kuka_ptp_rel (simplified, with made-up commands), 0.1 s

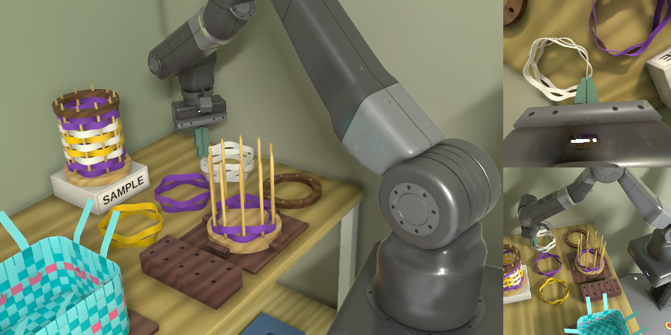R joints 21 56 66 0 59 21, 607 -276 49, 0 1 -100, 67 74 0, 0. Torso joints 462. Camera -23 680 613, 41 -78 -47, -89 -45 -4

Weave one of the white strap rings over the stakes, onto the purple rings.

PTP_REL {A1 -0.16, A2 -1.24, A3 0.40, A4 0.06, A5 0.41, A6 0.63}
